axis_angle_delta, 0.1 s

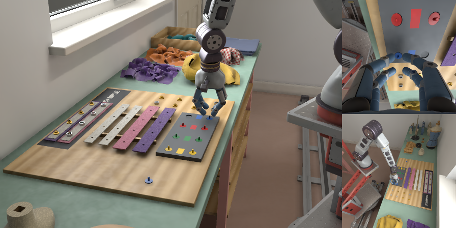R 365 -407 57, -16 -8 -98, 47 -88 0, 15, tips 18 -15 146, 18 15 147, -18 15 147, -18 -15 147. Base. Camera 1322 362 581, -65 -64 -41, -71 71 0

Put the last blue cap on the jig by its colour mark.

position: 3.0 1.0 0.3; rotation: 0.31 -0.95 0.00 1.1; gripper: 1.5; thumb: 0.0 0.0 0.0; index: 0.0 0.0 0.0; middle: 0.0 0.0 0.0; ring: 0.0 0.0 0.0
base: 0.0 0.0 0.0
